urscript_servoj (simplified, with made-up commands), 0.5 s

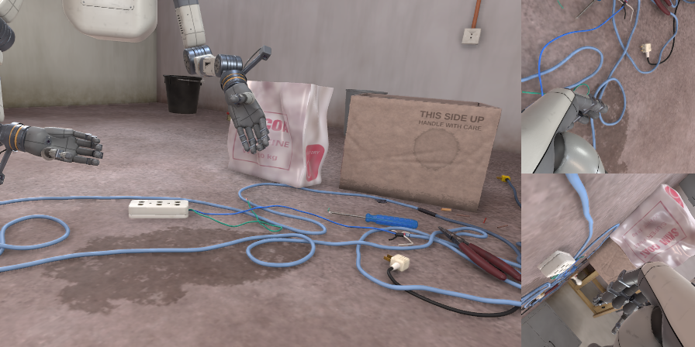R joints 26 20 -79 31 -4 66 -73, 391 -26 122, 74 67 3, -64 72 -28, 50, tips 15 14 124, 21 79 125, 4 79 125, -12 80 122, -27 82 109. L joints -10 13 13 98 16 -40 131, 479 325 226, 94 -28 -19, -2 -61 79, 96, tips 15 12 123, 21 -105 124, 4 -107 125, -12 -107 122, -27 -101 104. Torso joints 15. Camera 1246 157 329, -93 25 -26, 24 97 7
right: servoj([0.4544, 0.3419, -1.3819, 0.5356, -0.0729, 1.1548, -1.2807])
right: rq_move(122)
right: set_thumb([0.015, 0.014, 0.124])
right: set_index([0.021, 0.079, 0.125])
right: set_middle([0.004, 0.079, 0.125])
right: set_ring([-0.012, 0.080, 0.122])
right: set_little([-0.027, 0.082, 0.109])
left: servoj([-0.1703, 0.2292, 0.2315, 1.7035, 0.2708, -0.6990, 2.2852])
left: rq_move(0)
left: set_thumb([0.015, 0.012, 0.123])
left: set_index([0.021, -0.105, 0.124])
left: set_middle([0.004, -0.107, 0.125])
left: set_ring([-0.012, -0.107, 0.122])
left: set_little([-0.027, -0.101, 0.104])
set_torso([0.015])

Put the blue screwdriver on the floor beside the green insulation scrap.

halt
